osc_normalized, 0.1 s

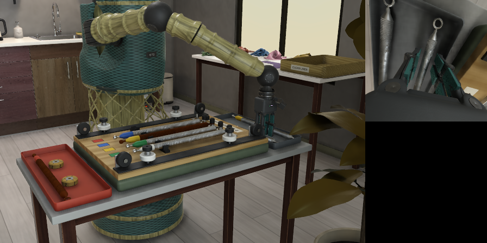R 884 79 40, 0 -1 -100, -6 -100 1, 35. Base. Camera 1875 -1136 556, -75 60 -29, 62 78 -1

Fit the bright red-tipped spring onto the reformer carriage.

[0.000, 0.001, -0.027, 0.000, 0.000, 0.000, 0.37, 0.000, 0.000, 0.000]
